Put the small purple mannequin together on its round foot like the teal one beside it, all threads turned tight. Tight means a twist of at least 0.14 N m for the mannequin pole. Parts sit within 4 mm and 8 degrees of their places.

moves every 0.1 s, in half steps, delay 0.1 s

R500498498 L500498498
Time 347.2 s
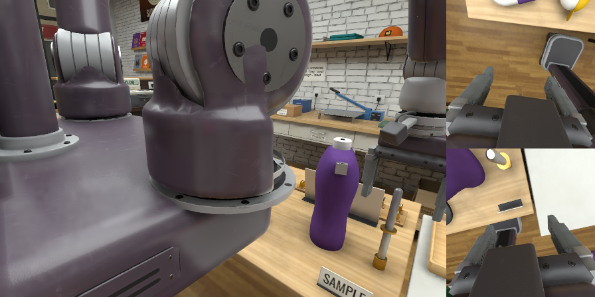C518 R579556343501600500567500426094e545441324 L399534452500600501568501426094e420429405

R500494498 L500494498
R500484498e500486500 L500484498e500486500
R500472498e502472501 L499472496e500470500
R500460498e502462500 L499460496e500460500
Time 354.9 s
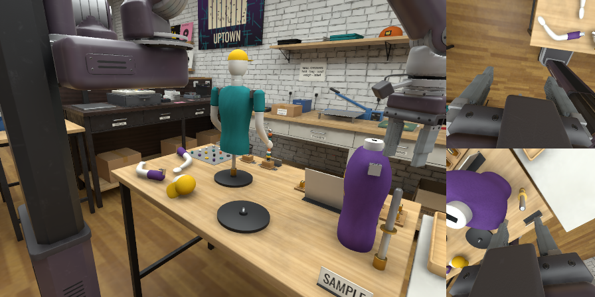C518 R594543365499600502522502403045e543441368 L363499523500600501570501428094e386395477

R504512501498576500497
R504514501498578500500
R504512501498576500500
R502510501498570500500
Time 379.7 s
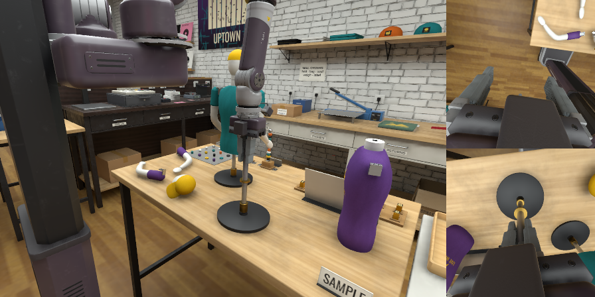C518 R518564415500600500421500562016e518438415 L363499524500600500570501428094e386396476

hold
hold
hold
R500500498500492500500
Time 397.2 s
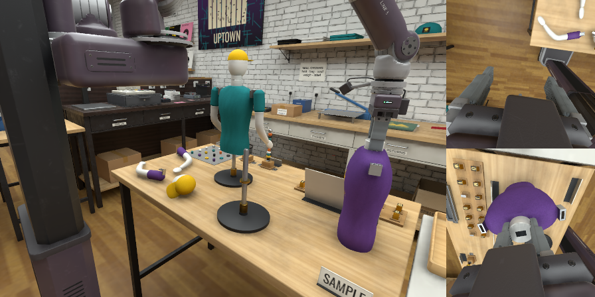C518 R596545392500600500457500410034e543442385 L364499524500600501570501429093e387397476

R472436505 L556554510500480500500
R448426507 L572570515502472500495
R434420509e476446502 L583582516502468500500e527532557
R432418509e452416504 L587588517501464498494e517518535
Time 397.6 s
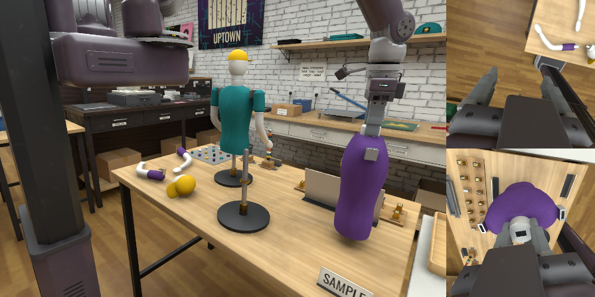C518 R589531393500600500457500410034e536426385 L379513526499600500581501441080e391403486

R434420509500494498500e474442503 L589588518501462498500e541554562
R437418506500486500500e443422502 L593588517500462500495
R436420506500474500500e438428499 L595590517500460500500
R438420508500462500500e435432498 L591588518501458498495
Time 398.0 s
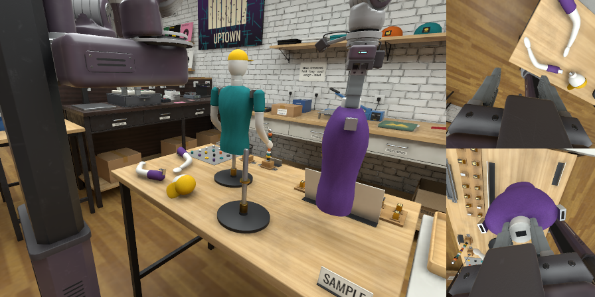C518 R575515396501600500464500407034e523409385 L399532530499600500594501466069e402416499

R434424507500456502500e434440499 L591590518503458497500
R436426508500454500500e433444497 L591590518503460497494
R437432510500452500500 L591590516501460498500
R435436513500450500500 L591592516501458498500
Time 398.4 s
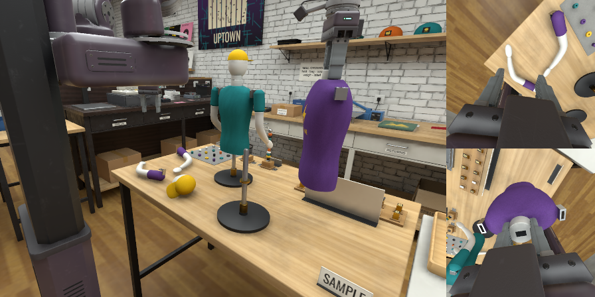C518 R561500398500600500497500400034e508396385 L419553534499600500600501497058e416434508

R434444515500450500500 L591592518502460500500
R433448519500452500500 L589592518502460500500
R427454523500452500500 L587592517501462498500
R422458526500450502500 L583592516503464497500
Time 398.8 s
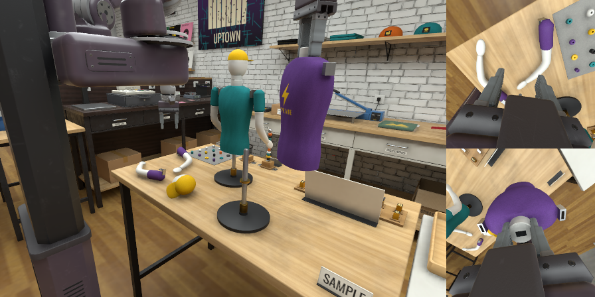C518 R547489402501600500533500405034e492389383 L439573538499600499596501527058e430456511

R419466531500452502500 L572584515503470497500
R416474536500454500500 L559572512503476497500
R419482537500460500500 L539556507501484498500
R426486534500468502500 L522542505501492498500
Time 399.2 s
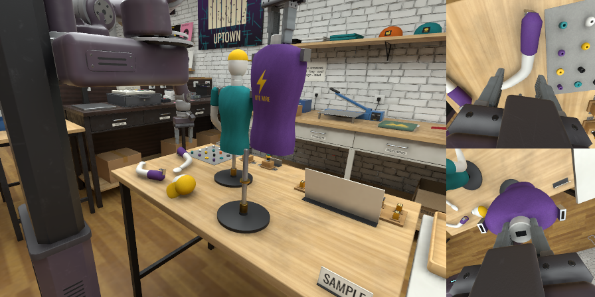C518 R529483410501600500563499423034e479385381 L453591541499600499588501547058e437475509

R443492527500480500500 L511522501
R460496521500490500500
R478498510 L500498500
R494500501
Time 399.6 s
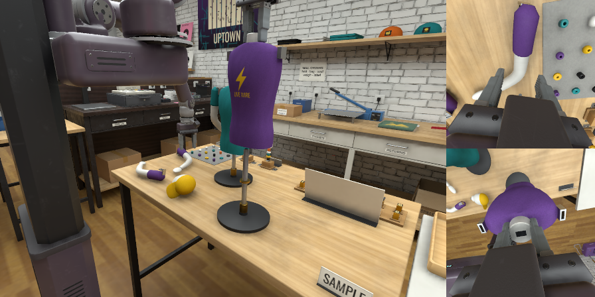C518 R518483415500600499573499432034e475385380 L455595541500600500587500548058e438479508

hold
R500498498
hold
hold
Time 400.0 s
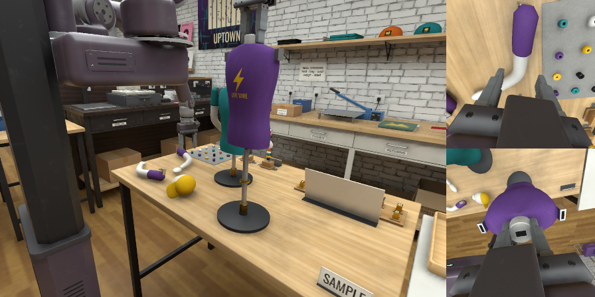C518 R518483416500600500573500432034e475385380 L455595541500600500587500548058e437479508

hold
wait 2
R501496496 L499496496
hold
hold
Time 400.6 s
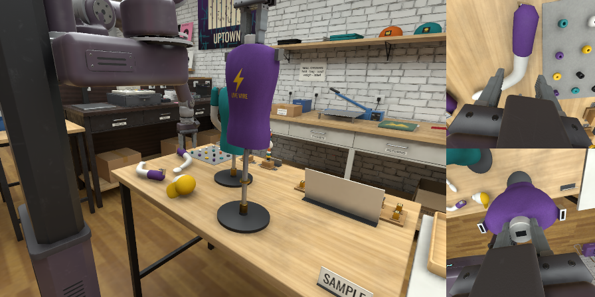C518 R518483415500600500573500432034e475385380 L455595541500600500588500548058e438479508

hold
R496506499
R494516500
R495518497
R497516497
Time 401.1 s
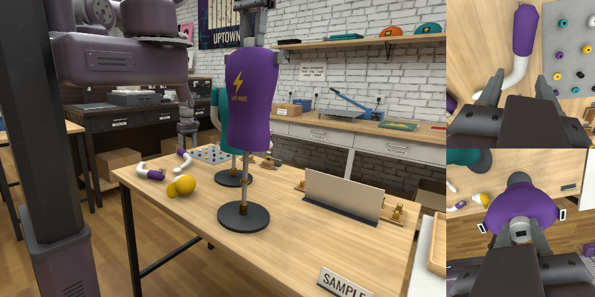C518 R518486416501600500573500432034e476385382 L455595541500600500587500548058e438479508

R499516496
R497514497
Re513496511
R499498496
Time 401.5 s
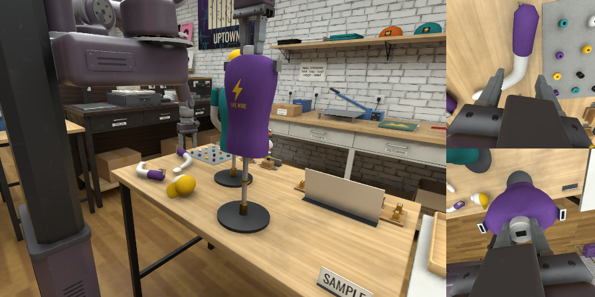C518 R518490415500600500573500432034e479386383 L455595541500600500588500548058e438479508

hold
hold
R498514499
R498534499
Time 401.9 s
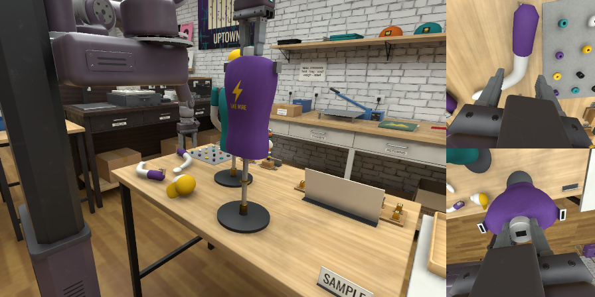C518 R518491415500600500573500432034e480386384 L455595541500600500587500548058e438479508

R500546498
R500548498
R497550497
R497548497
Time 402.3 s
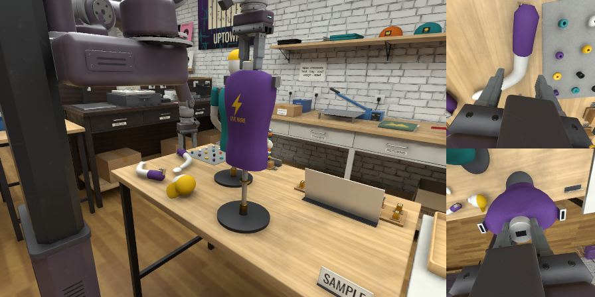C518 R518502416500600500573500432034e487389390 L455595541500600500588500548058e438479508

R497538497
R497528497
R497522497
R497516497
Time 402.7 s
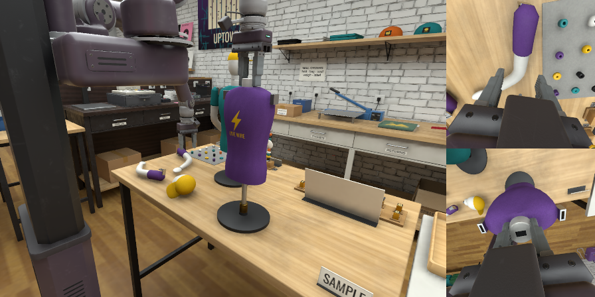C518 R518511416501600500573500432034e493393395 L455595541500600500587500548058e438479508

R497508497
hold
hold
hold
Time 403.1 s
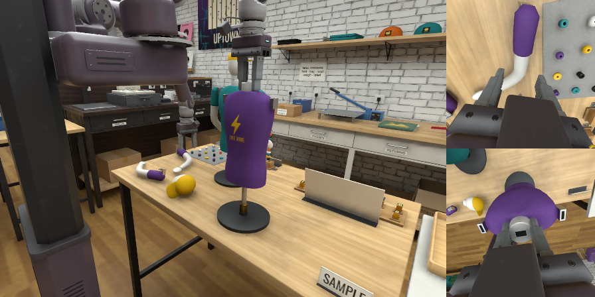C518 R518512416501600500573499432034e493393395 L455595541501600500587500548058e438479508

R499506496499500502528 L499518502500498502500
R499504496 L495538505500496502500
R500488498 L497550503
R500472498 L498556500
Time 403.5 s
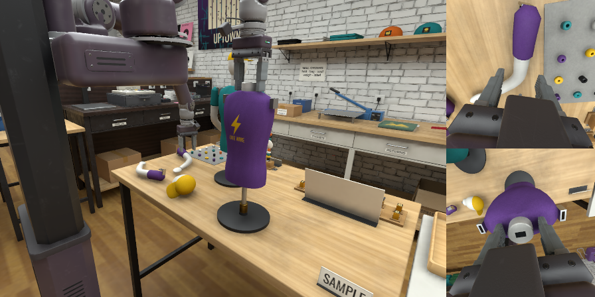C518 R518513415500600499573500432062e493393395 L455601542499600500587501550058e436488507

R497466497 L498550499
R497470497 L497538497
R499482496 L500522498
R499494496
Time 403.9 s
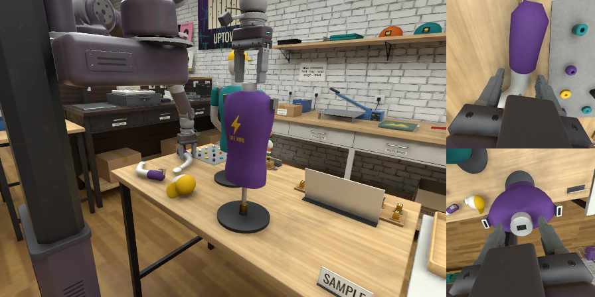C518 R517506415500600499573500432062e489390392 L454611542499600499587501550058e434500503

hold
L500498498502500500460
L500498498500500500460
L500496498500500500460
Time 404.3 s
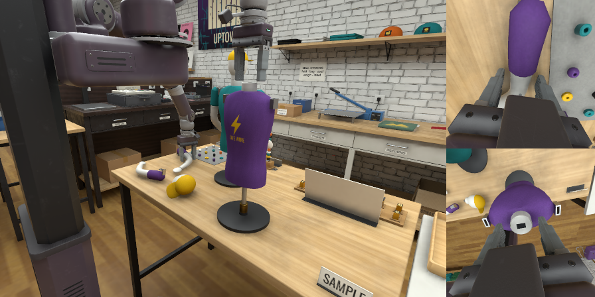C518 R518506415500600499573500432062e489390392 L455612542500600500587500550034e434500503

L498496499500500500490
L498496499500500500490
L500498498500500500490
hold
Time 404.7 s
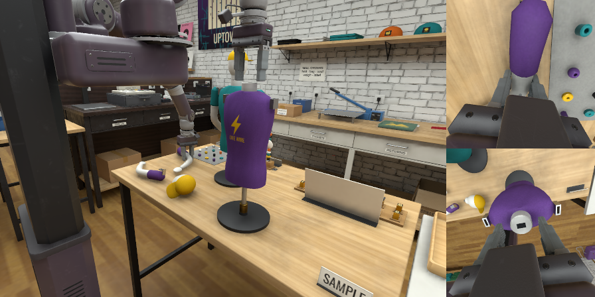C518 R518506415500600499573500432062e489390392 L455611542500600500587501550034e434500503

hold
hold
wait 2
R493494520502488500500 L500474498
R485488545501474498500 L503450497503504497500
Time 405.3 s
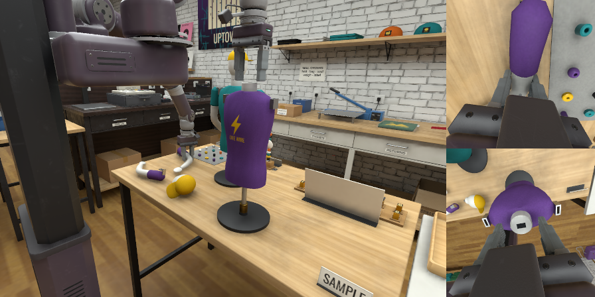C518 R517506417500600500575500434062e489390392 L455610542500600500587500550034e435497504

R473482565503452495500 L514432490511520495500
R462480578505432497500 L524422481521536493500
R457478581505422497500 L527422477529546491500
R456480577505420495500 L527428477530550490500
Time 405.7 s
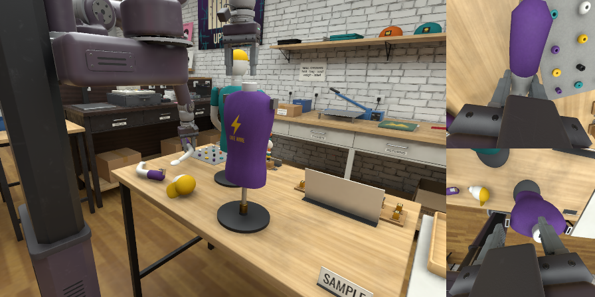C518 R510502434503600502597497474062e484390397 L459595540507599515596489527034e440475505

R462484568505430495500 L524442479527544491500
R467488556503442497500 L518454481523536494500
R471490547503448497500 L513460480524534496500
R474490544503450497500 L511464481523532494500
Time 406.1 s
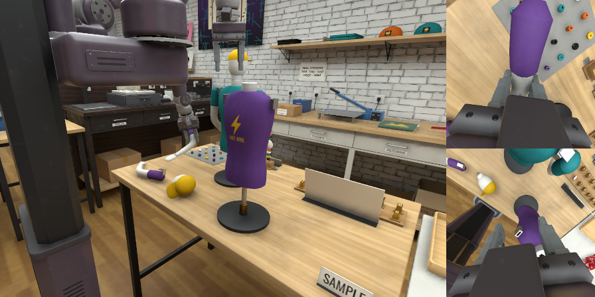C518 R503499447505600506598494520062e480391401 L464583536519593530598482494034e434469490

R474492544503452497500 L510466481521530495500
R474494544503454497500e499504511 L510468481521528495500e477492458
R473494548503448495500e496502507 L512464482525532494500e491474482
R466492558504434493500e494504510 L514452482533538492500e500458498
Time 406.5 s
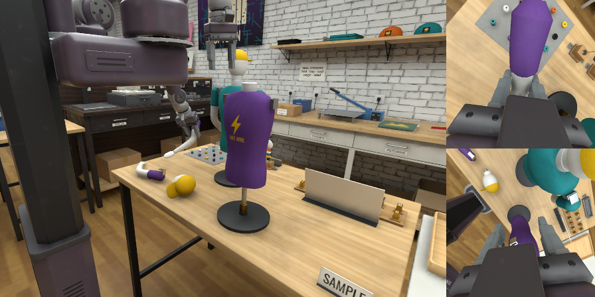C518 R497498457506599509583490555062e478392405 L467576533532586540593481468034e429466481

R458494571504424491500e493504512 L517442477541544490500e500456502
R455498576504420491500e492508518 L516438475545544489500e497466503
R456500577504420491500e493510520 L516438475546542486500e493480506
R456504579504420491500 L515438478547542482500e489492513
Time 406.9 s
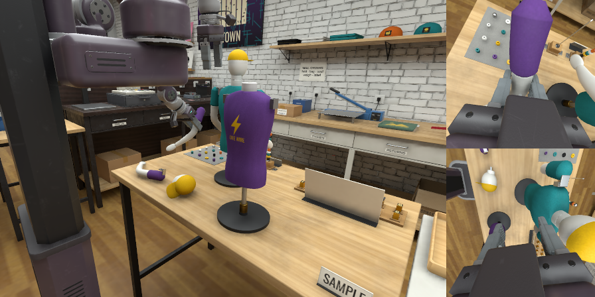C518 R488497474506599515537484591062e475396413 L470562529553567552576490436034e428458481

R455508582503420489500e494512533 L512436476548540479500e487502522
R454512584505418488500 L511432477550536477500e486512526
R452518587505418488500 L507432478551530474500e483522531
R453522589507420488500 L501430481551526472500e480528536
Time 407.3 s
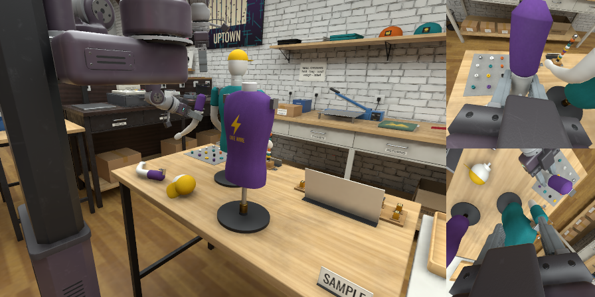C518 R478499493504598520476481595062e472403425 L472548525575536555556509418034e425459486

R454530586507424488500 L496434483545522474500e478528537
R458532579508436490500 L491444488532514479500e481516530
R467530566506452492500 L492460492519508487500e485506520
R477526547505472497500 L496480493e493504512
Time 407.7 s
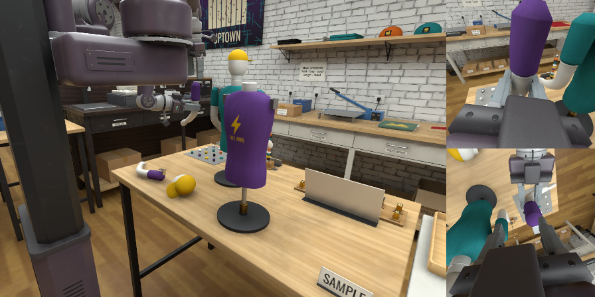C518 R469506510501597524433483572062e468415437 L471536523585511552549523416034e421461492

R487518530504488499500
R495508512
hold
hold
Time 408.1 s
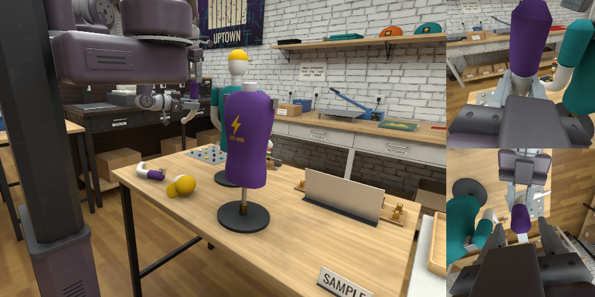C518 R467509515500597525429482568062e467419440 L471536522585510552549523416034e421462493

hold
hold
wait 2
R503498495
hold
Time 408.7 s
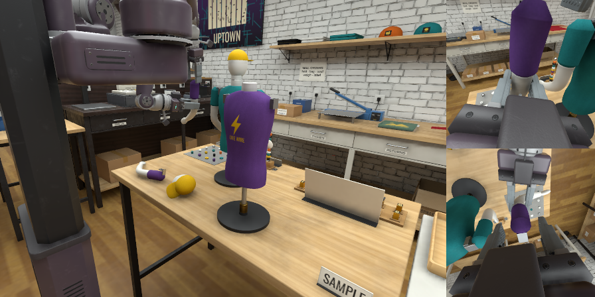C518 R467509515500597526429482568062e467419440 L470536522585510552549523416034e421462493

hold
hold
R503508503
R507520511498500500500
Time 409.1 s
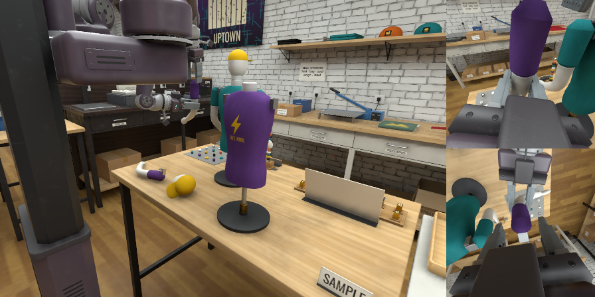C518 R467509515500597526429482568062e468420440 L470536522585510552549523416034e421462493

R505532511
R502538508
R499534504
R499524502
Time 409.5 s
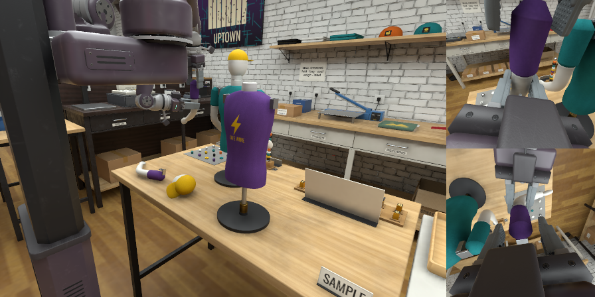C518 R468517518500597524429483568062e468426444 L471536523585510552549522416034e421462493

R500512500
hold
hold
R501498496500500500460
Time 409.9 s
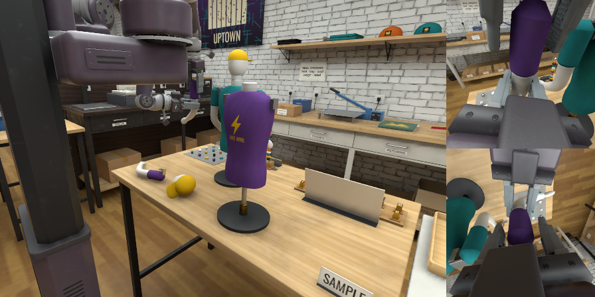C518 R468519519500597525429483568062e468428445 L470536522585510552549523416034e421462493

R499498496500500500460
R499498496500500500460
R499498496500500500490
R499498496500500500490 L501498498500500500528
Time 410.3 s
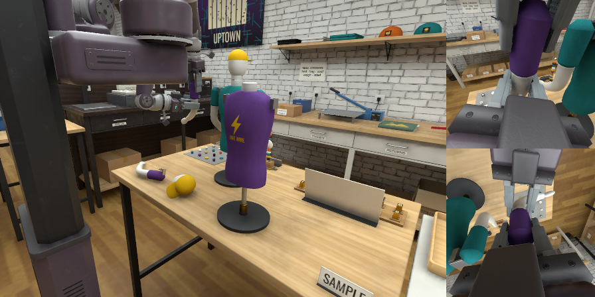C518 R468519519500597525429483568039e468428445 L470536522585510552549522416034e421462493

R501498496500500502490
L499498496
R501496496502500500500
hold
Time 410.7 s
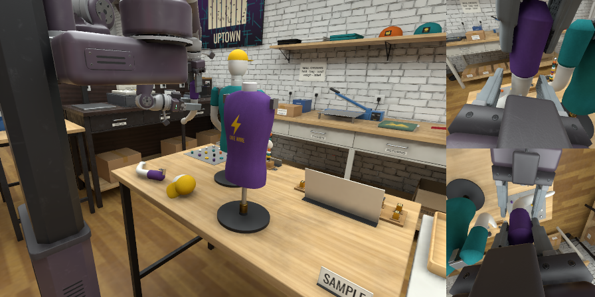C518 R468520518499597525429482568039e468428445 L470536522585510552549522416062e421462493

hold
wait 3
L501498496
hold
L501498496
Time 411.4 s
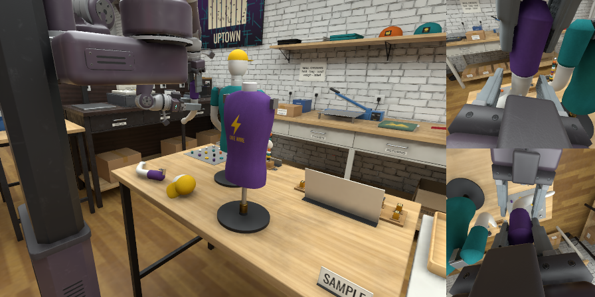C518 R468519518500597525429482568039e468428445 L471536522585510552549522416062e421462493

hold
hold
L482494486
L462494475
Re500502498 L450502467500498508500e462496512
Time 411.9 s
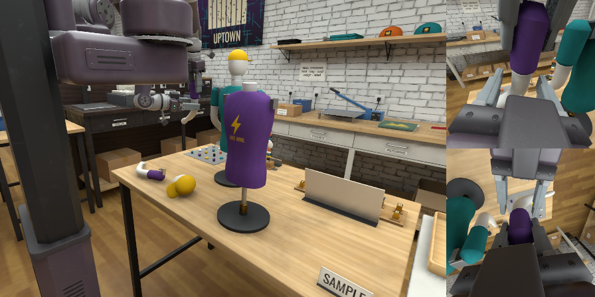C518 R468520518500597525429482568039e468428445 L467536520585510552549522416062e418461493

Re500504500 L443514465501498520500e462486514
Re500504500 L443536465500496548500e474466503
R500498494500502500500 L442558466498494573500
R499498480495516505500e500502500 L439572464495496586500e527448499
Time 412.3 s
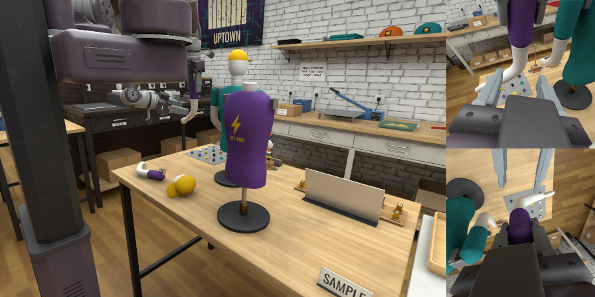C518 R468519518500597525429482568039e468428444 L454543513575538555542537417062e413454493

R496496462493534512500e500502498 L434578459492502591497e545458499
R496492443488554518500 L427580457488510590500
R493492425485570520500 L422584454484516589500
R489490418481578521500 L419590451478526582500
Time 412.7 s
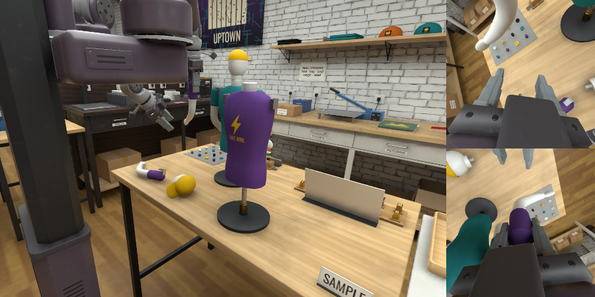C518 R467519507496598518463482591039e469423440 L439561505539580546506548412059e422448493

R491490416478582520500 L418592447469532572500
R495490417476584519500 L422594448464536559500
R499492416475582517500 L431590450462536543500
R506492418477582514500 L443580457464532530500
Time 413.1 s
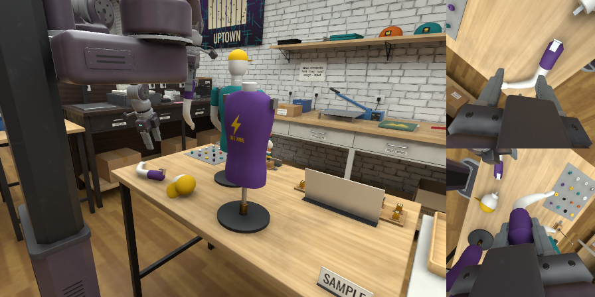C518 R466517490489599506525497597039e470416434 L422582494508598518466520408059e423458497

R514490418476584510500 L458568463470526518500
R524490417477584506500 L473552474480516509500
R535490419478584504500 L486538485489508505500
R548490422479584499500 L494518493495504503500
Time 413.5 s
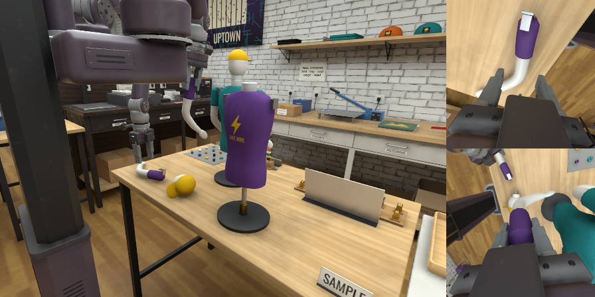C518 R471516473484599499578513562039e474409426 L416595489501600500453501412059e419469501

R559490425481586497500
R577490429484586494500 L500498498
R592490433489584488500
R601490437492578486500
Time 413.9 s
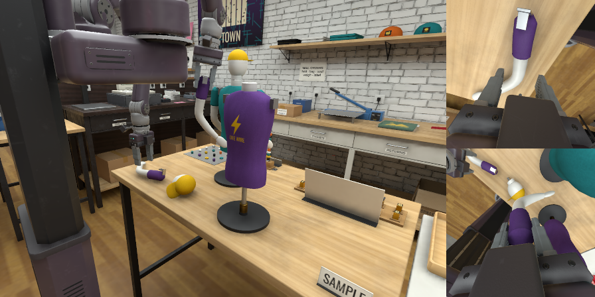C518 R487514458487599497599513501039e482404418 L416596489500600500452500412059e419470501

R607490443496572485500
R612490444500568485500
R612490444502566485500
R609490441503566487500
